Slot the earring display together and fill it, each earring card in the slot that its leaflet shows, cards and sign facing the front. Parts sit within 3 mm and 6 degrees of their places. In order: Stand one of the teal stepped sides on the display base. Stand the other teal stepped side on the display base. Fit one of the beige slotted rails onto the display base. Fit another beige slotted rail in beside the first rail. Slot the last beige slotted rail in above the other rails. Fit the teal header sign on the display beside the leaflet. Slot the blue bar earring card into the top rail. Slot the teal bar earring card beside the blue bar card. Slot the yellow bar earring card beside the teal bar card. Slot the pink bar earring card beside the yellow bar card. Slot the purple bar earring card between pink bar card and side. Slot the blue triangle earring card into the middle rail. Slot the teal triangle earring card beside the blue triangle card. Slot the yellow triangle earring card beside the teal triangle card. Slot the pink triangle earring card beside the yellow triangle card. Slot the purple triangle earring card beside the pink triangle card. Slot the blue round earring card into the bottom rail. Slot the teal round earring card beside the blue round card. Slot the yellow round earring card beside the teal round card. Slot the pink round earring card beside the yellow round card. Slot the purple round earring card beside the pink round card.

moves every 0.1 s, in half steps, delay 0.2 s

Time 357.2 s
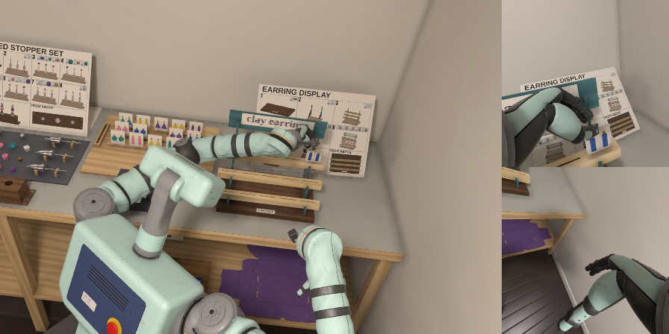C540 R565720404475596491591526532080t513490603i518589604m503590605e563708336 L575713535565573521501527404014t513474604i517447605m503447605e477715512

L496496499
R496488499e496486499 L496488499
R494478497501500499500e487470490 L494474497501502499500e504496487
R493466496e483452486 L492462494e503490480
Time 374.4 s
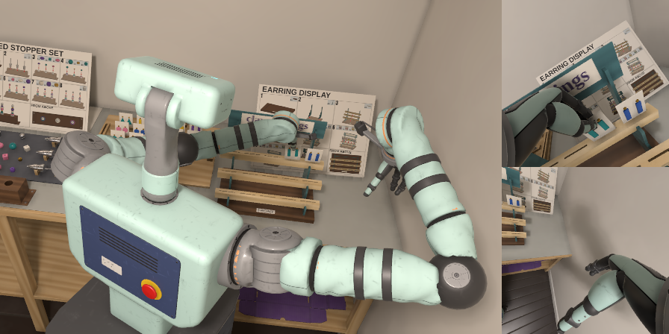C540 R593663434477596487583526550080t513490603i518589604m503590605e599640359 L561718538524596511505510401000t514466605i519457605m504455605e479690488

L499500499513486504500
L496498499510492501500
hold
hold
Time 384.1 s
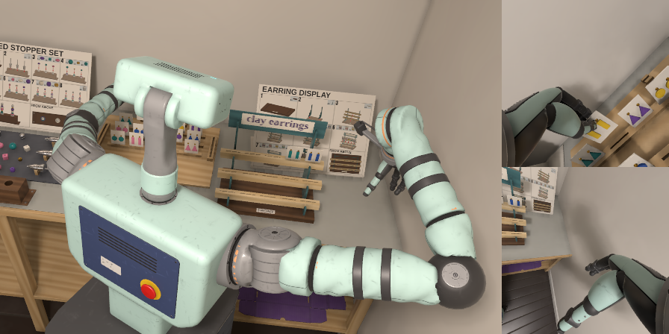C540 R593663434477596487583526550080t513490603i518589604m503590605e599640359 L429740604501599511495511401000t513466604i518457605m503457605e406693506

L504478482
L510456465
L517440446504500499500e439492479
L527430434507502499500
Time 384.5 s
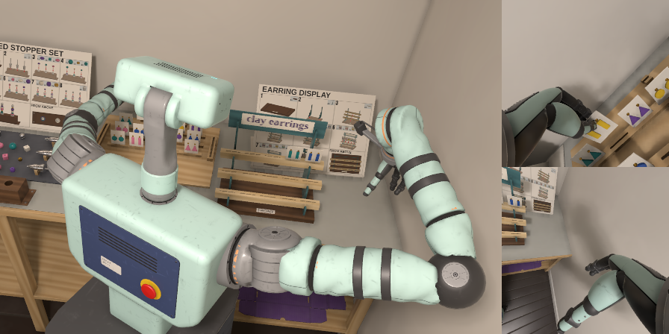C540 R593663434477596486583527550080t513490603i518589604m503590605e599640359 L430737602501599511495511401000t513466604i518457605m503457605e401693504

L537432427507502496500
L545438424508502494500
L554444424508502494500
L561450425507502496500
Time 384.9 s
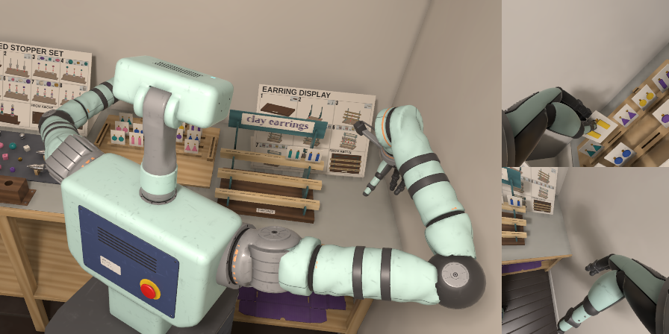C540 R593663434477596487583526550080t513490603i518589604m503590605e599640359 L437723588502598517495517402000t513466604i518457605m503457605e388691498

L565458427508502497500
L568464427508502497500
L571468427508502494500
L575472428508502494500
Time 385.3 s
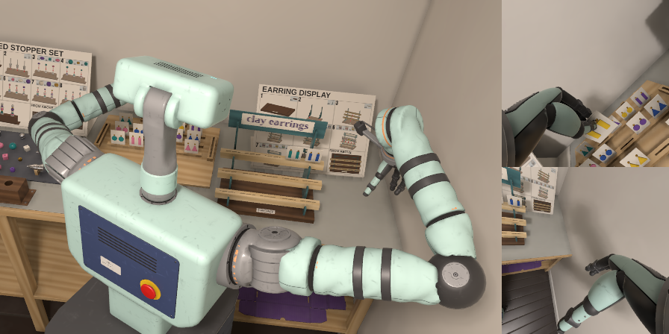C540 R593663434477596486583527550080t513490603i518589604m503590605e599640359 L453713571505597525494526404000t513466604i518457605m503457605e387692497

L579478429510502496500
L581482431510502496500
L584484434508504497500e562528517
L584488437508502497500e571528514
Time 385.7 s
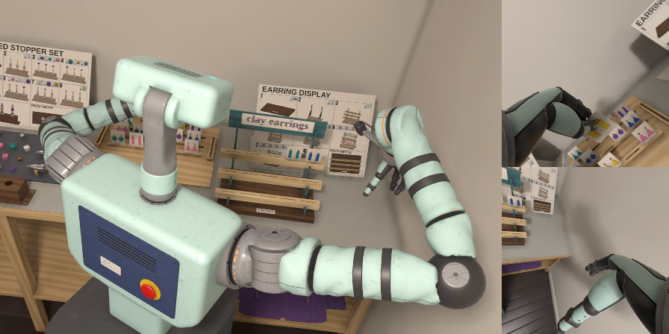C540 R593663434477596486583526550080t513490603i518589604m503590605e599640359 L468709558509594532494533406000t513466604i518457605m503457605e396699499

L585492438510502496500e579534509
L585494438510502496500e585536503
L586500442510502496500e589534496
L588502446510502496500e589528493
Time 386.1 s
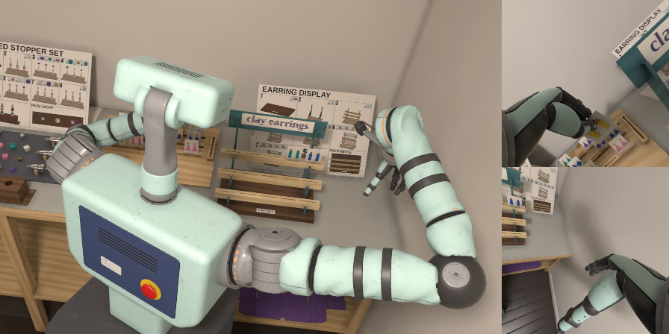C540 R593663434477596486583526550080t513490603i518589604m503590605e599640359 L487707544512591539493540409000t513466604i518457605m503457605e413706501

L589504448510502496500e588520489
L591506452510502496500e586514487
L592508456510504496500e582504486
L592512462510504496500e578496487
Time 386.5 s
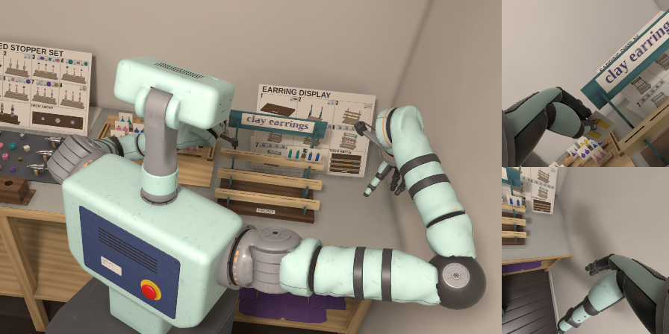C540 R593663434477596487583526550080t513490603i518589604m503590605e599640359 L508708533514588546493547412000t513466604i518457605m503457605e434711499

L593514469508502494500e576486489
L593518480508502494500e574480489
L583518499507502496500e562472494
L569518513
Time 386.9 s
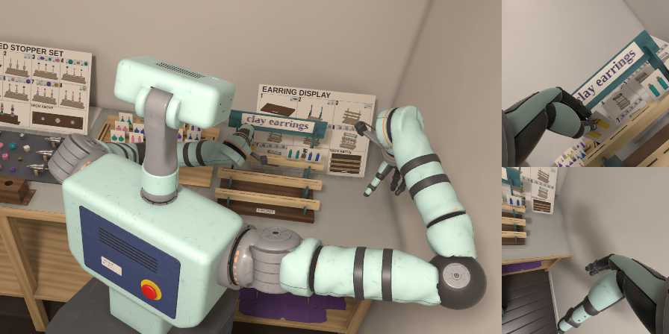C540 R593663434477596487583526550080t513490603i518589604m503590605e599640359 L532712525518583552494554416000t513466604i518457605m503457605e451709496

L545514523
L524508527
L507502518
L499498507
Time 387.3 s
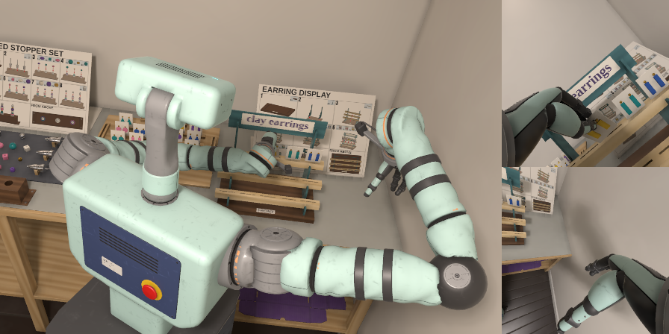C540 R593663434477596487583526550080t513490603i518589604m503590605e599640359 L543715529518582554494556417000t513466604i518457605m503457605e460703495

L496498501
hold
hold
hold
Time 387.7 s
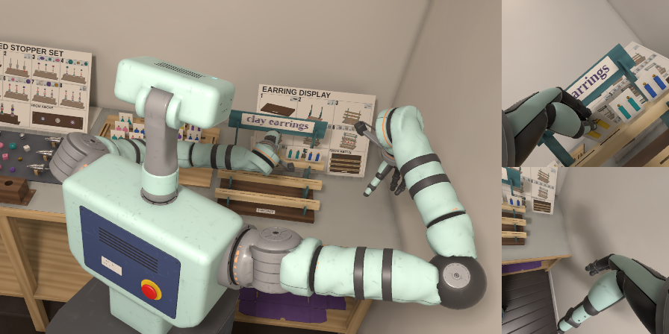C540 R593663434477596487583526550080t513490603i518589604m503590605e599640359 L544716530519582553494555417000t513466604i518457605m503457605e460703496

L496498501
hold
L494498500
hold
hold
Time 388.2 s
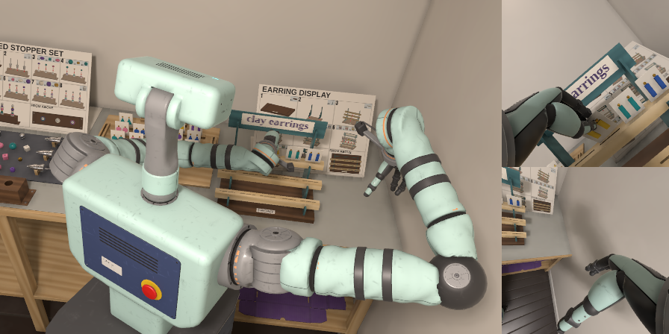C540 R593663434477596487583527550080t513490603i518589604m503590605e599640359 L544716531519582553494555417000t513466604i518457605m503457605e460703496

hold
L499500501503500503500
L499506501506500506500
L499506501
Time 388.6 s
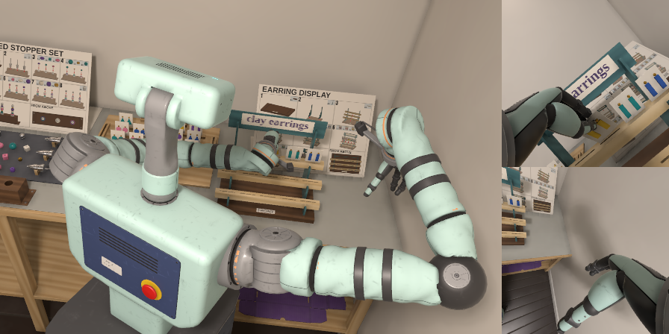C540 R593663434477596487583526550080t513490603i518589604m503590605e599640359 L544717531518582554493556418000t513466604i518457605m503457605e460703496

L497504503t502489496
L497502503
L497500506497500500500
L497496511484500501500
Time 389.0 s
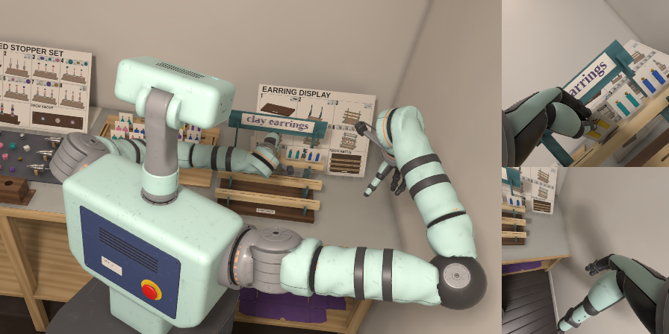C540 R593663434477596487583526550080t513490603i518589604m503590605e599640359 L544718532517582555492557418000t514466604i518457605m503457605e460703496

L497492517470500501500e503480511
L497490520465500501500e504474513
L496490521462500501500
L494494523463500503500
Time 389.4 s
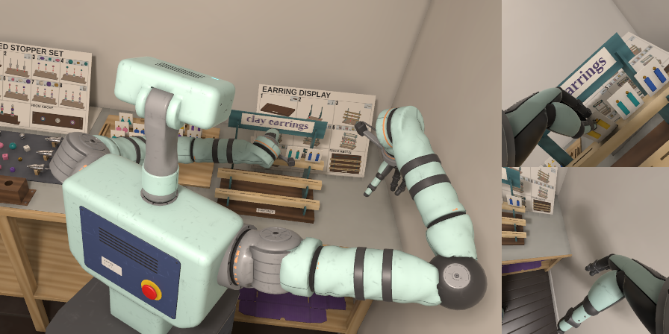C540 R593663434477596487583526550080t513490603i518589604m503590605e599640359 L544718535516591539492541409000t514466604i518457605m503457605e461699498

L494496520469500506500
L500498511480500511500
L506500503491498517500
L510502501496490518500
